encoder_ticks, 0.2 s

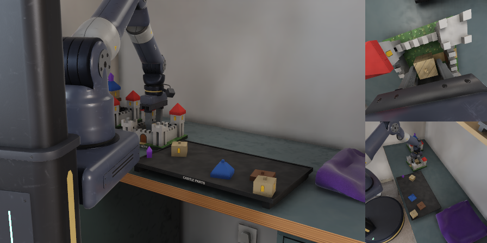R joints -1 68 60 0 52 106, 633 7 788, -1 0 -100, -96 26 1, 55. Torso joints 527. Base. Camera -829 -440 1202, 94 22 -25, 23 -97 1
2041,2827,2728,2052,2640,3250,55,527,0,0,2048

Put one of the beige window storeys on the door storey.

2041,2804,2735,2052,2656,3250,55,527,0,0,2048
